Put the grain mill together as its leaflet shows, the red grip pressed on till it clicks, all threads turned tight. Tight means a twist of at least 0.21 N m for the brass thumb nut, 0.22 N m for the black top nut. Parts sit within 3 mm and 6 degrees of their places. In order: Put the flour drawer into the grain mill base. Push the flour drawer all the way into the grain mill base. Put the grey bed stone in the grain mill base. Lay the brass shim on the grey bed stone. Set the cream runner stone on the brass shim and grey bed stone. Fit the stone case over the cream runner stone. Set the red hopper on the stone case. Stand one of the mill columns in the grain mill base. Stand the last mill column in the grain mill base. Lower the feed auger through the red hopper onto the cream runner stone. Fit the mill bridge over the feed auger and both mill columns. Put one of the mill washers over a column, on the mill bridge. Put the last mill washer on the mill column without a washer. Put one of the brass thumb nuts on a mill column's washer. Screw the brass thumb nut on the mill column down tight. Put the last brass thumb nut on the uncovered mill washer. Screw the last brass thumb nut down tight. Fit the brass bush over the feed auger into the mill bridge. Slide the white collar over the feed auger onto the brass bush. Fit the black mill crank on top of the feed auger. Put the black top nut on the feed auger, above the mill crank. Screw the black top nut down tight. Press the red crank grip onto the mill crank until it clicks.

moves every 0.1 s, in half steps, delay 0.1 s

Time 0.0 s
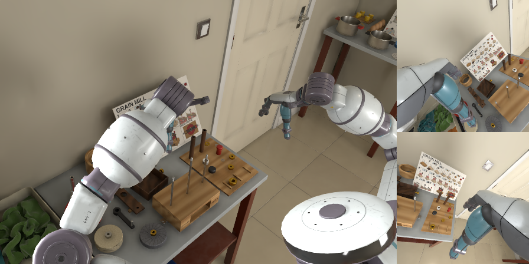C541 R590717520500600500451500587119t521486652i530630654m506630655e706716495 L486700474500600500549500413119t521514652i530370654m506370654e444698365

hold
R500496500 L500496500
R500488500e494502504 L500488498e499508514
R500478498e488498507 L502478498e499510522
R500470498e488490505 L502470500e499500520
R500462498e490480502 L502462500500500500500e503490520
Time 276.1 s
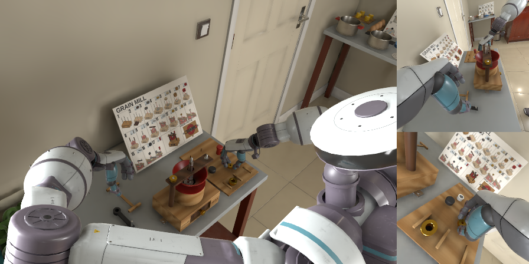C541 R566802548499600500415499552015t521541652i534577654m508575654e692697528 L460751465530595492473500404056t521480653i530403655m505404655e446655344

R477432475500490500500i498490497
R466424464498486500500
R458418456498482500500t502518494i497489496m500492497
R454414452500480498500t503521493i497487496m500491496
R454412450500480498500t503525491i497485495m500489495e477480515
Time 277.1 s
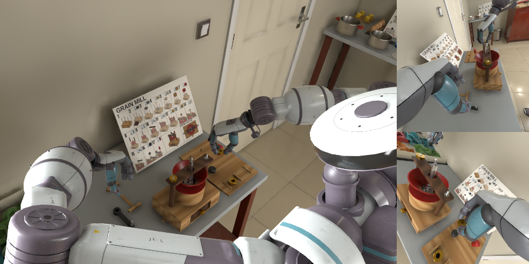C541 R547761527500600500403500526015t521540652i534577654m509575653e686689533 L460751464530595492473500404056t521480653i530403655m505404655e446655344

R451428448498480500500
R449442446498478500500t503523492i498486495m499490496e447486523
R456472454498480500500t503522492
R464502464500486500500t503522493
R479522477500492500500t503521493i497487496m500491497
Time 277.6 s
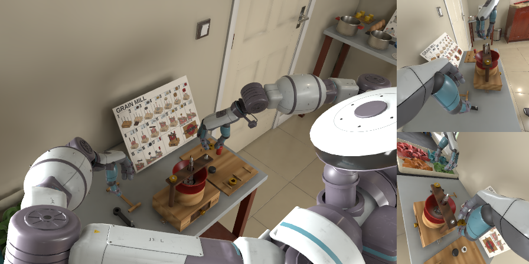C541 R535744514500600500400500507015t521540652i534577654m508575653e674686538 L460751464530595492473500404056t521480653i530403655m505404655e446655344

R492520490500496500500t502514496i498491497m500495498
R498512498
Rt502514496
Rt502514496
hold
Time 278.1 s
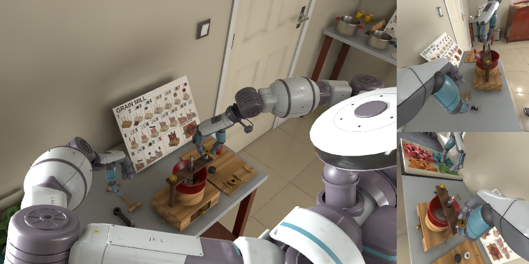C541 R532748511500600500400500503016t521539653i534577654m509575654e670688539 L460751465530595492473500404056t521480653i530403655m505404655e446655344

Rt502515495
R502502500
R504506500500500502500
R504508500t503517495i498489497m500493498
R502508500t503519494m500493497
R500508498i497488496
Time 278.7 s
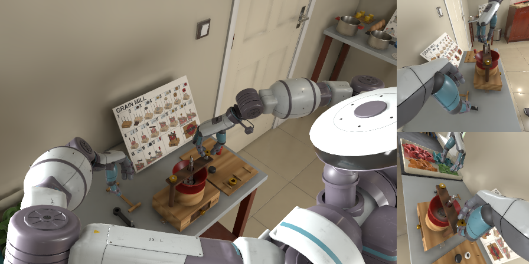C541 R533749511499600500400499503016t521540652i534577654m509575654e671689538 L460751464530595492473500404056t521480653i530403655m505404655e446655344

R500510500t503518495i497489496
R500510500t502517495
R500510500
R500512500
R500512500
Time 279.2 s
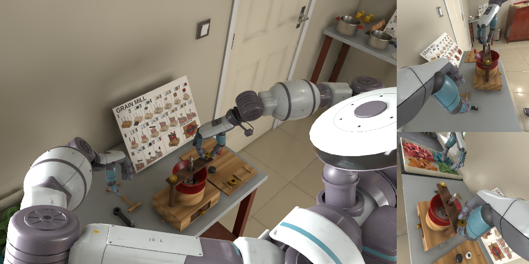C541 R533752511499600500400499503016t522539652i533577654m509575653e671690538 L460751464530595492473500404056t521480653i530403655m505404655e446655344

R500500500m500494498
Rt503521493i498488496m500493497
hold
hold
hold
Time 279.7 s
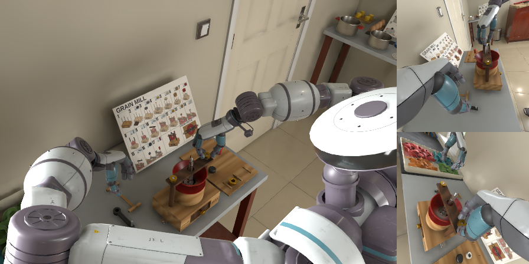C541 R533752511499600500400499503016t522539652i533577654m509575653e671690538 L460751464530595492473500404056t521480653i530403655m505404655e446655344

hold
Rt502519494i498489496m500494497
Rt501509498i499495499m500497499
Rt500499500i500501500m500500501
Rm500501500
hold
Rt500500499i500501500m500501500
Rt500499500i500502500m500502500
Rt500494500i500506500m500508500
Rt500492500i500508500m500511500
Rt500494500i500505500
Rt500498501m500503501
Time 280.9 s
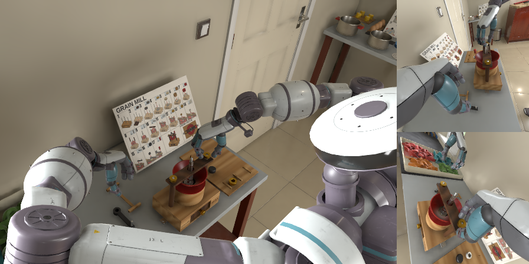C541 R533752511499600500400499503031t521532652i534585654m509584654e671690538 L460751464530595492473500404056t521480653i530403655m505404655e446655344

R498500500500500502500
R494502498500500506500
R483504489
R475502477
R465500478
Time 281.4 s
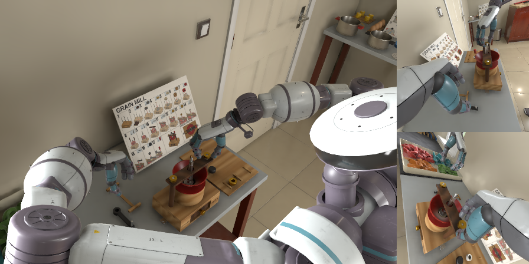C541 R531753510496600500400496503036t521530653i534586654m509587654e670691538 L460751464530595492473500404056t521480653i530403655m505404655e446655344

R461500484
R462502500t501506499
R465502518t499508498
R476500533t497509498
R490500541t493507498
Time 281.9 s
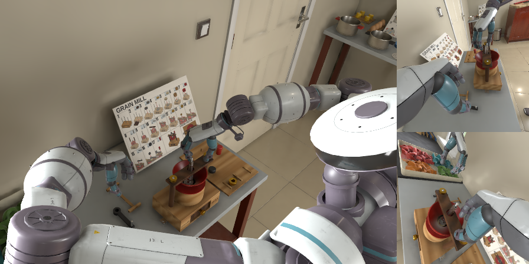C541 R522753507497600500400497503039t527527654i534586654m509587654e661694540 L460751464530595492473500404056t521480653i530403655m505404655e446655343

R510502542t491502499
R528504535t491497500e532486494
R537502520t494494501
R540502502t497491502
R535502482t500490502
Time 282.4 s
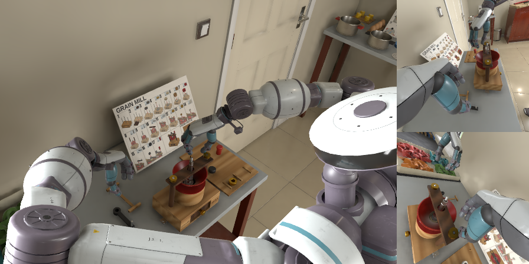C541 R524753515496600500400496503028t518538651i534586654m509587654e665691540 L460751465530595492473500404056t521480653i530403655m505404655e446655344

R525500471t502492502
R506500466t504495502
R490500464t504498501
R475502473t504501500
R465502486t503504500
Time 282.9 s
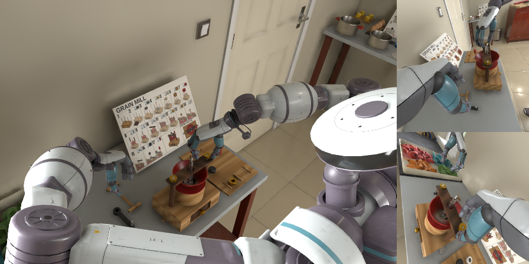C541 R529753508496600501400496503042t519524654i534586654m509587654e668692539 L460751464530595492473500404056t521480653i530403655m505404655e446655344

R464500502
R467500518t500509499
R478500533t497510499
R490502543t494508498e500490502
R508502544t490504499
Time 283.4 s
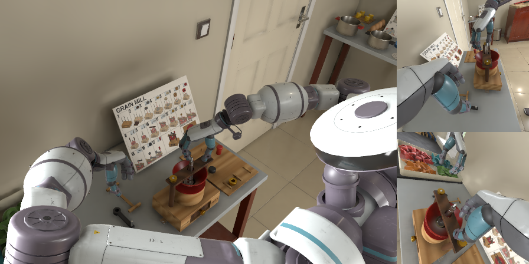C541 R521753508497600500400497503037t530529654i534586654m509587654e660694540 L460751464530595492473500404056t521480653i530403655m505404655e446655343

R526502537t490498499
R537502520t492494500
R542502502t495491501
R535502484t499490502
R525502473t502490502
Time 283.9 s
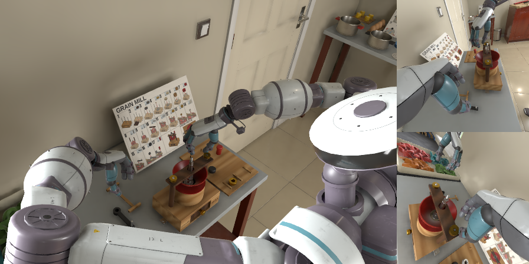C541 R527753515496600500400496503030t516536651i534586654m509587654e667691539 L460751465530595492473500404056t521480653i530403655m505404655e446655344

R506500466t504493502
R492500464t506497501
R477500473
R467502484t505504500
R464502502t503506500
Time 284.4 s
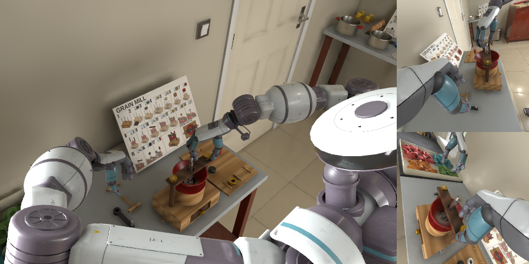C541 R528753507496600500400496503044t520522654i534586654m509587654e666693539 L460751464530595492473500404056t521480653i530403655m505404655e446655344

R465500518t501509499e470498507
R476500533t498510499e484492505
R490500543t494509498
R510502544t491504499
R528502537t491499500
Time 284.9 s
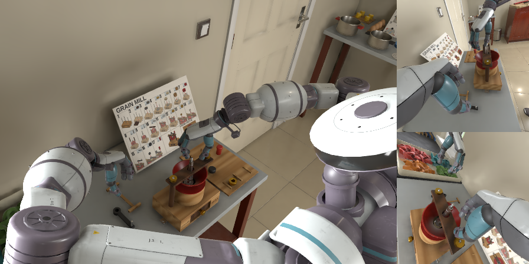C541 R520753510497600500400497503032t528534653i534586654m509587654e660693541 L459751464530595492473500404056t521480653i530403655m505404655e446655343

R537502520t493494501
R540502502t495491501
R535502484t499489502
R525502471t501490502
R508502464t504493501
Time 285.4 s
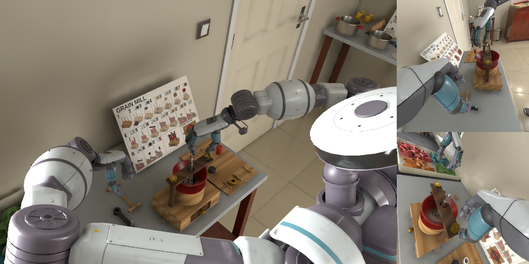C541 R528753514496600500400496503033t515533652i534586654m509587654e668691539 L460751465530595492473500404056t521480653i530403655m505404655e446655344

R492500462t506497501
R477500475t505500500
R467500486t505504500
R464502502t503505499e464500510
R465500518t501508499
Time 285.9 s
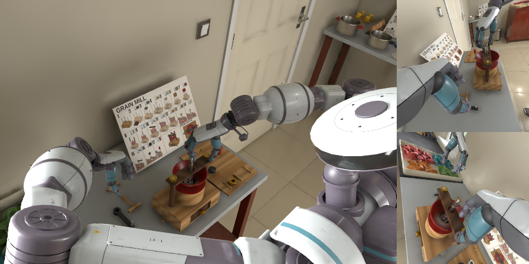C541 R526753506497600500400497503044t522522654i534586654m509587654e664693540 L460751464530595492473500404056t521480653i530403655m505404655e446655344

R478500533t498509499
R492498540t494508499
R510500544t490505499
R526502537t489499500
R537504522t491495501
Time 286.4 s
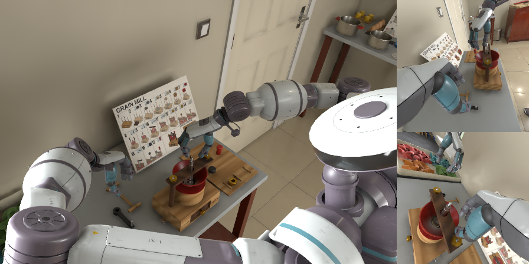C541 R521752512496600500400496503029t526537652i534586654m509587654e661693540 L459751464530595492473500404056t521480653i530403655m505404655e446655343

R540502504t495491502
R535502484t499490502
R525500471t501491501
R513500473t504493501
Rt506497501
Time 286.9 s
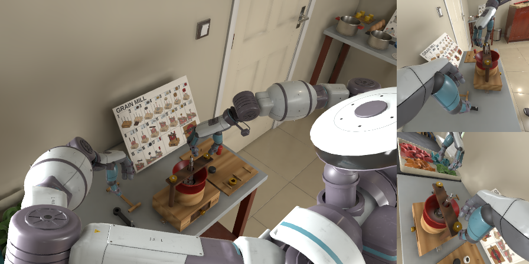C541 R530753512496600501400496503037t515529653i534586654m509587654e669692539 L460751465530595492473500404056t521480653i530403655m505404655e446655344

Rt505499500
R500502502t503502500
Rt502504500
hold
R498500496t501504499
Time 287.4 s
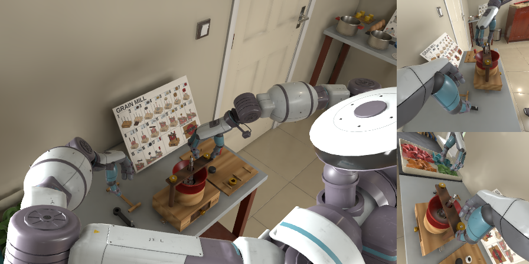C541 R530753511496600500400496503039t521527654i534586654m509587654e669692538 L460751465530595492473500404056t521480653i530403655m505404655e446655344

R489500483t501504499
R481500473e476500507
R469500477t502506499
R464500492t502508499
R462500510t500509499
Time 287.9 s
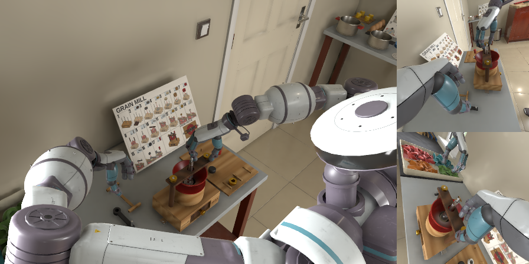C541 R527753507496600500400496503041t523525654i534586654m509587654e665692539 L460751465529595492473500404056t521480653i530403655m505404655e446655344

R469498526t498509499
R484498537t495506499
R500500542t493502499
R518500535t494498500
R531500525t495495501
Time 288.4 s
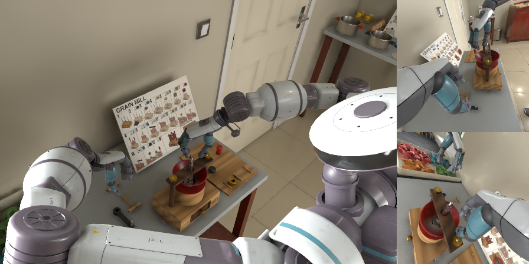C541 R521753512497600500400497503028t524538652i534586654m509587654e660693540 L459751464530595492473500404056t521480653i530403655m505404655e446655344

R538502508t496492502
R538500494t498490502
R529502477t501489502
R516502465t504491501
R500502462t505494501
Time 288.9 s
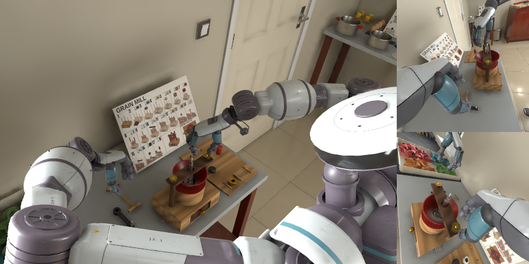C541 R529753513496600501400496503035t516531653i534586654m509587654e669692539 L460751465530595492473500404056t521480653i530403655m505404655e446655344

R482500467t505499500e476500507
R469500477
R464500492t502504500
R466500510t501507499
R471498525t499509499
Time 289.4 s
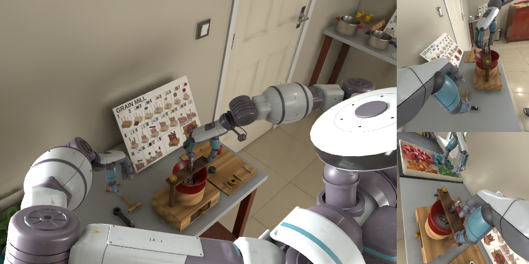C541 R525753506497600500400497503044t523522654i534586654m509587654e663693540 L460751464530595492473500404056t521480653i530403655m505404655e446655344

R484498537t496510499
R498500544t492509499
R516502545t489506499
R530502539t487502500
R539502526t481498500
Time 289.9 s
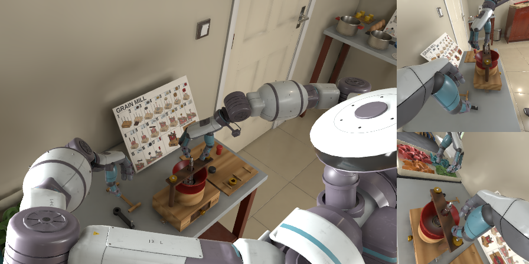C541 R522753511497600500400497504031t538535652i534586654m509587654e661693540 L459751464530595492473500404056t521480653i530403655m505404655e446655343

R541500514t477492501
R536500500t473484503
R530498491t470476504
R517496483t466471504e500492500
R503498484t467465503e488494505
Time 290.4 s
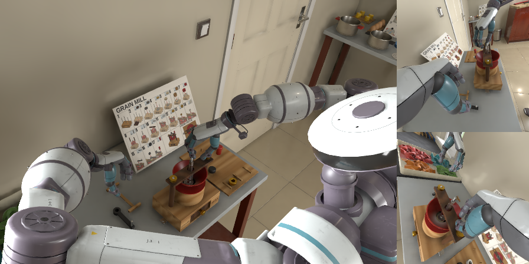C541 R527753509495600500400495504014t533552648i534586654m509587654e668693539 L459751464530595492473500404056t521480653i530403655m505404655e446655343

R488498493t470462502
R478506507500498498500t475463500
R475508525t480464500
R482510539t483469499
R495512552t483474498
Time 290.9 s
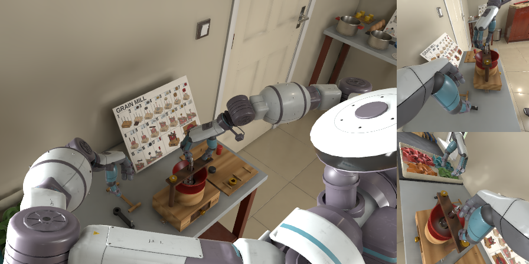C541 R522751505496600500400496503036t516530652i534586654m509587654e661693540 L460751464530595492473500404056t521480653i530403655m505404655e446655344

R509514558t481479497
R525516559t477483497
R539516552t472484497
R548516540t467484498
R551516526
